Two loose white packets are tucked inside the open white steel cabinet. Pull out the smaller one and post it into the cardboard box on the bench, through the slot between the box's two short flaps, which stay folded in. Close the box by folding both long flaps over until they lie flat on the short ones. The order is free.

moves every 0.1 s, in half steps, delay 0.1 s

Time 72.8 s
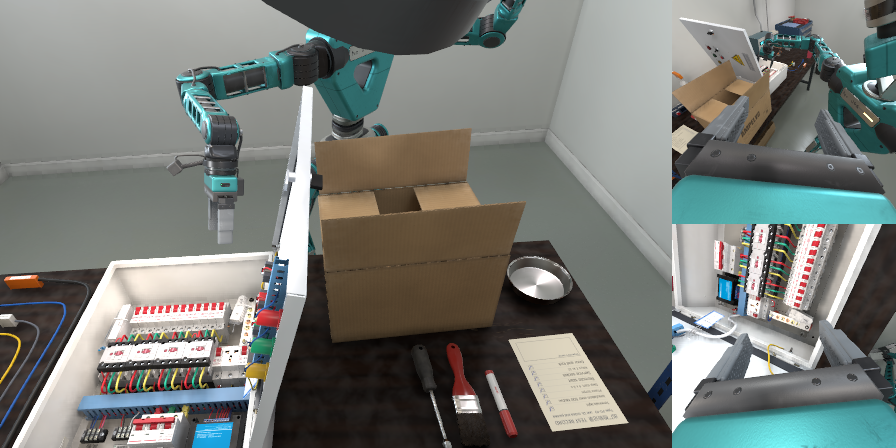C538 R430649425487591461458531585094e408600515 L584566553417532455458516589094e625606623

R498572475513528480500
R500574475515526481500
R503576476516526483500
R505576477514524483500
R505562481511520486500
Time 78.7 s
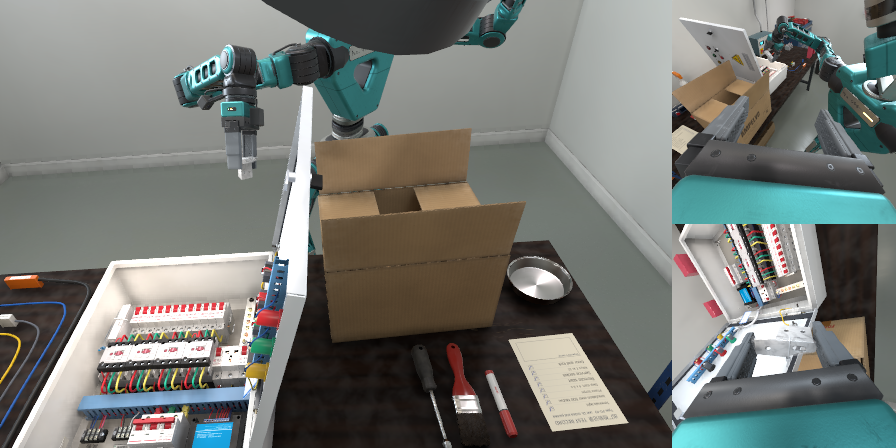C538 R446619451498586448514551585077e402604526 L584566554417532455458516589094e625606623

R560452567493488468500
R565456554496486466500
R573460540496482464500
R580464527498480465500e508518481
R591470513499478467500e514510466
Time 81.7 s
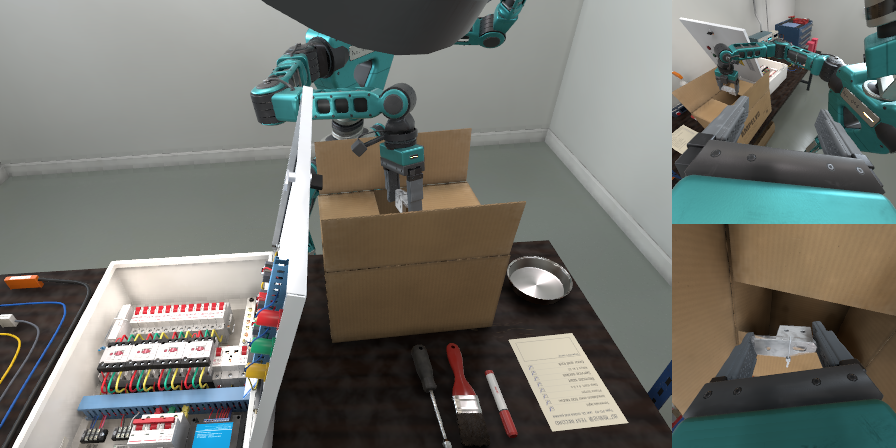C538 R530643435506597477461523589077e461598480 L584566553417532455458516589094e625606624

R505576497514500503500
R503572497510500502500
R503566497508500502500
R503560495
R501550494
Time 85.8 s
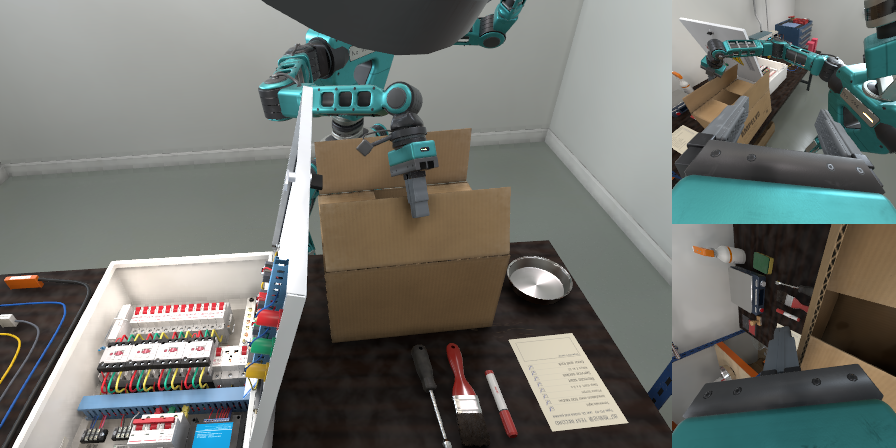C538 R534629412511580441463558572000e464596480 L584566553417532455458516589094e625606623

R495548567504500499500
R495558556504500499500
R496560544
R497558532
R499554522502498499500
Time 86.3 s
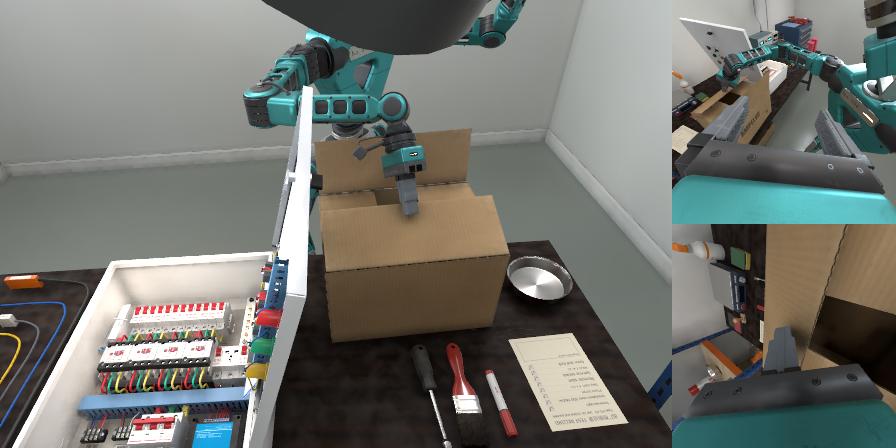C538 R532642429512581443464557574000e455600481 L584566553417532455458516589094e625606623

R499546514
R500534508502500500500
R499518504
hold
hold
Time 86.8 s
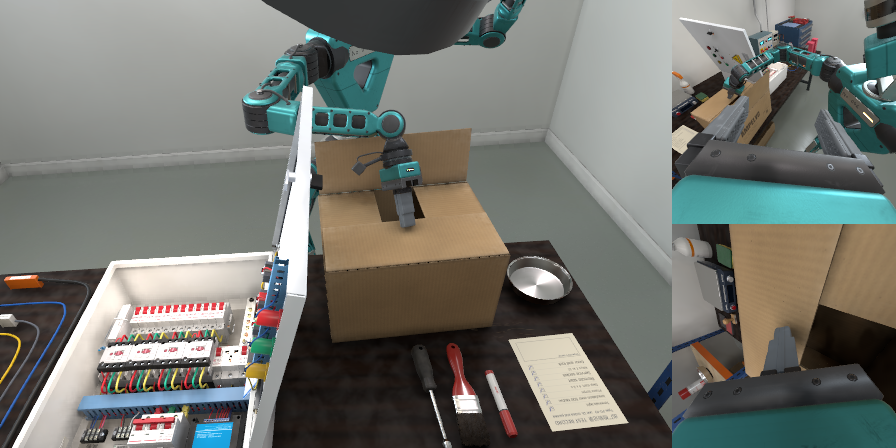C538 R532652432513582444464557574000e454603482 L584566554417532455458516589094e625606623

R504484517501492502500
R508460537501484504500e489480504 Le500500500
R511434550499476504500
R511422560501472504500
R512418564501472506500
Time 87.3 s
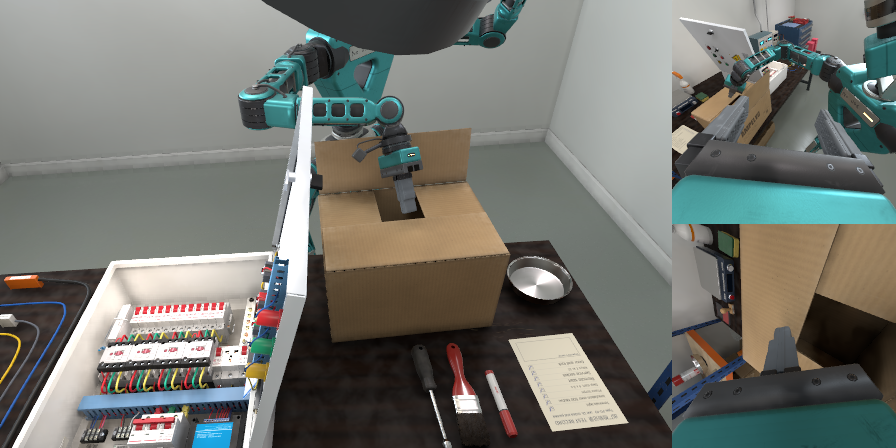C538 R534645439517582445455556570000e452600482 L584566553417532455458516589094e625606623

R514418565501470506500
R514416565501470506500
R512416564501470506500
R513420569501470506500e506468501
R512428573501468506500
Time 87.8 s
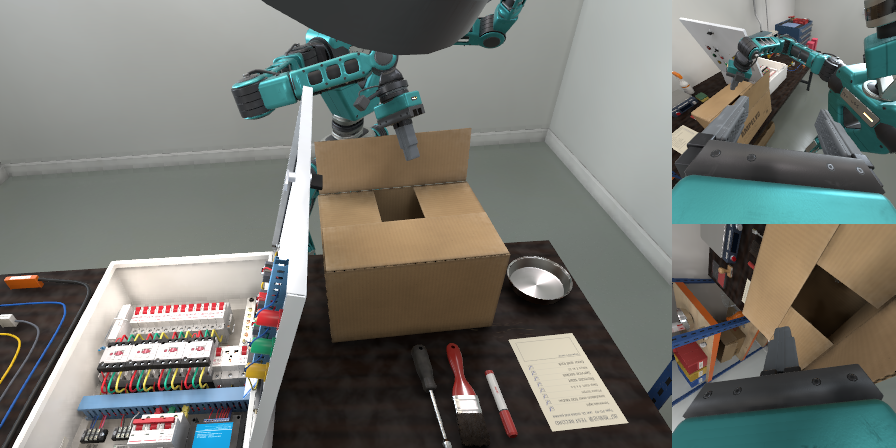C538 R537621457527583452434552554000e451594483 L584566553417532455458516589094e625606623

R508448582500468508500
R501470593498466508500
R496496596498466510500
R493522591498466510500
R496550563493470511500
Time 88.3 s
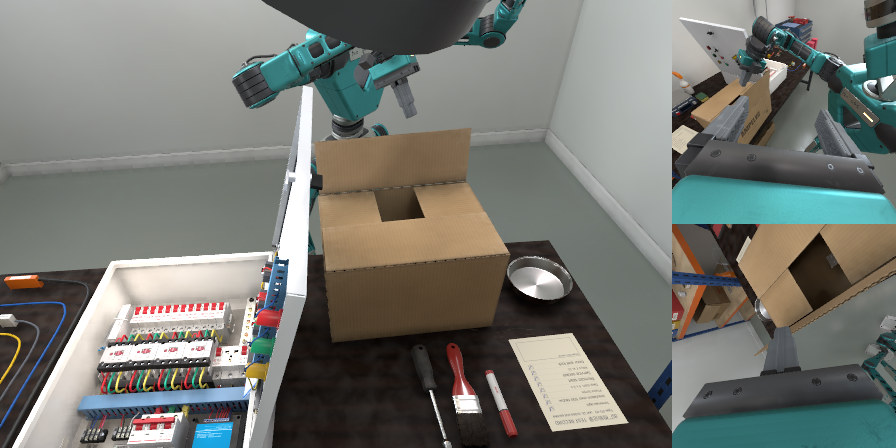C538 R538610481535585461417547529000e453588483 L584566553417532455458516589094e625606623

R498570528491476510500
R502576492491484510500
R502570464490490508500e487520501
R505544442490496506500
R505516425493498503500
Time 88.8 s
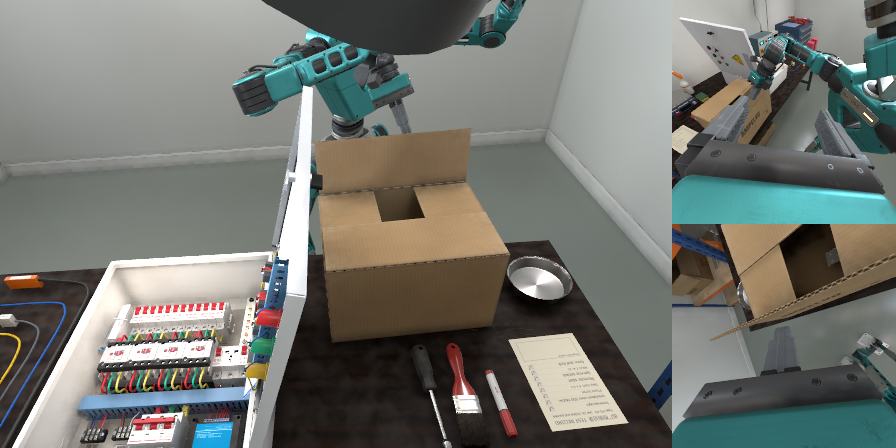C538 R538627486534585461409540508000e451593483 L584566553417532455458516589094e625606623

R506508419495500503500
R507512417495502503500
R508522422494502501500
R506534430494502501500
R504548437
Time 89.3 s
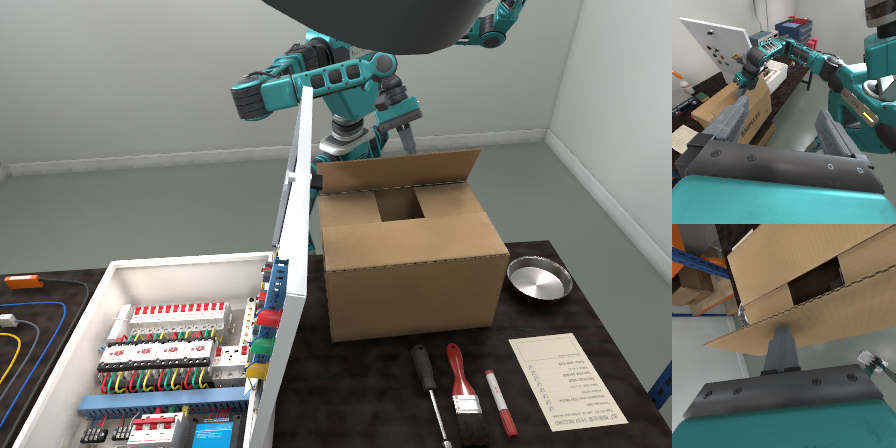C538 R540632464532584456408538506000e450596483 L584566553417532455458516589094e625606623

R504558446498500501500
R504560458496500501500
R503558470
R503550480498502500500
R501540488e505506497
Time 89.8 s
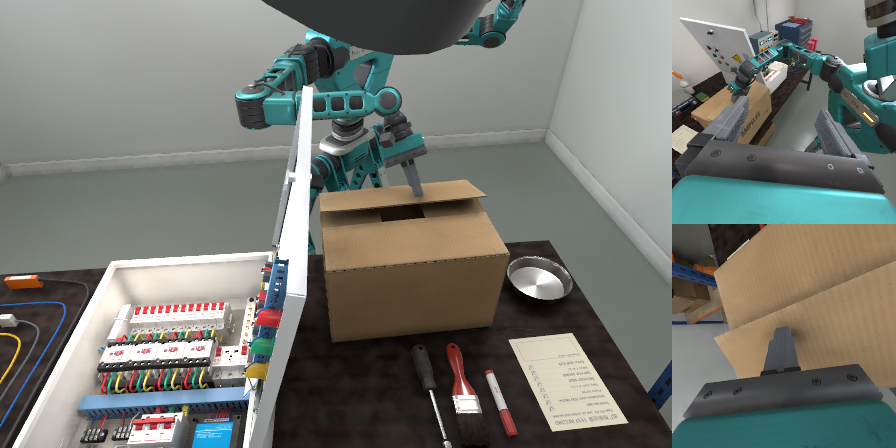C538 R541647451531583454407537506000e451601482 L584566553417532455458516589094e625606623

R501522496e502500499
R500506500
hold
hold
R495478505
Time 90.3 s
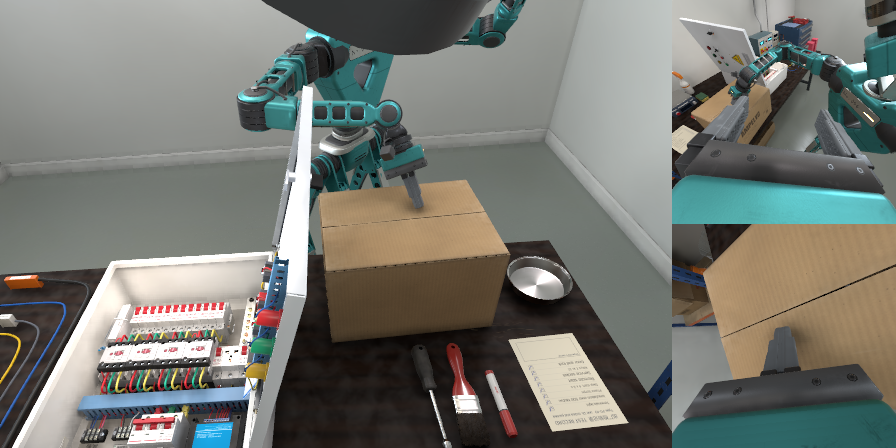C538 R541652449530583453407537506000e451602482 L584566554417532455458516589094e625606624

R491450514502500500519
R486420524500500500500
R481406528500500500540
R479404530500500500540
R481412530500500500540
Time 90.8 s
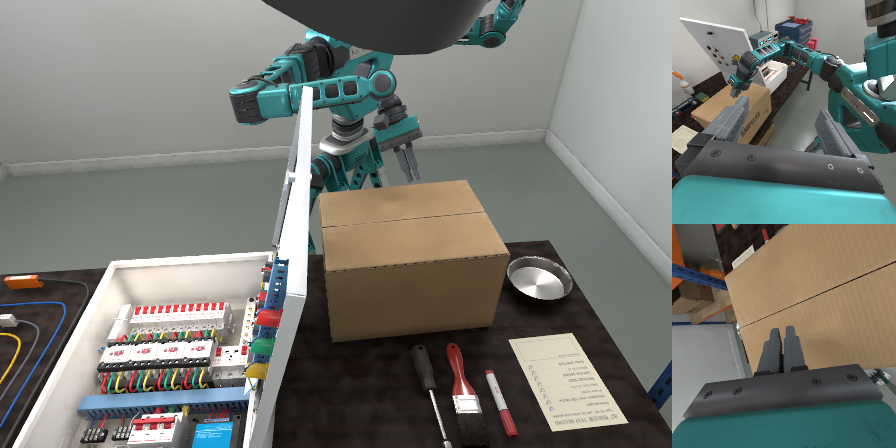C538 R537634454531583453407537506013e448598483 L584566554417532455458516589094e625606624

R484430525500500500540e495476505
R488450518500500502540
R494474509500500502535
hold
R500502500
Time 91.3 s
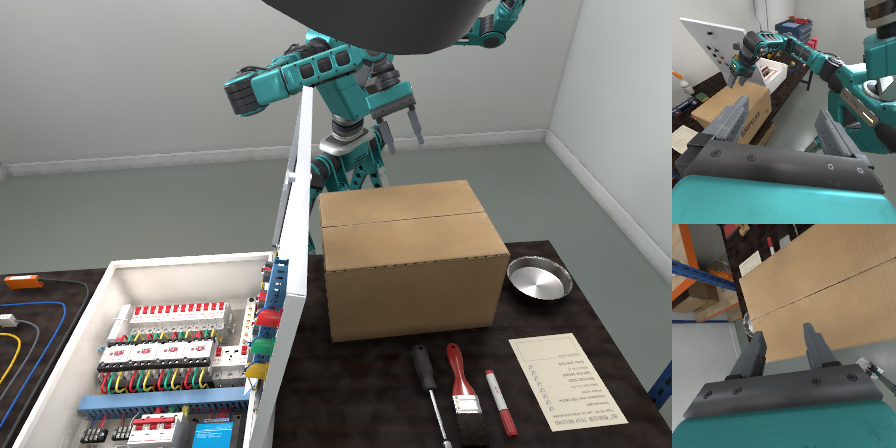C538 R534620459530583453407537506058e447593484 L584566554417532455458516589094e625606623

hold
hold
hold
R500500500
hold
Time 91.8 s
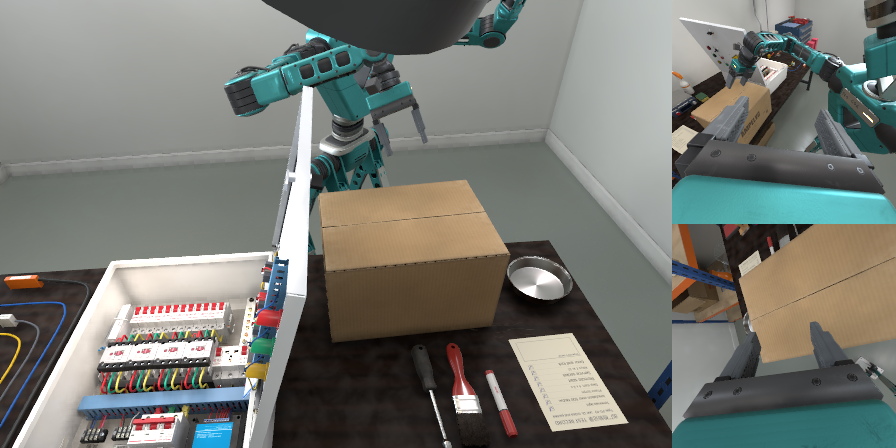C538 R534620459530583453407537506070e446593484 L584566553417532455458516589094e625606623

hold
hold
hold
hold
hold
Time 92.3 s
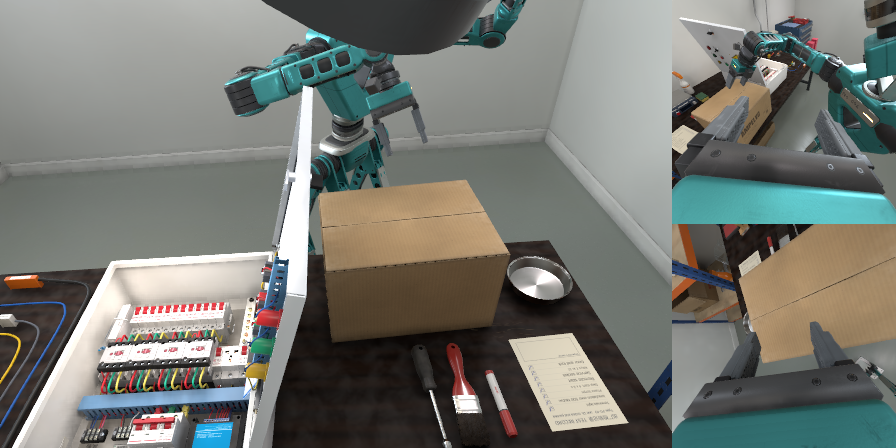C538 R534620459530583453407537506070e446593484 L584566553417532455458516589094e625606623

done
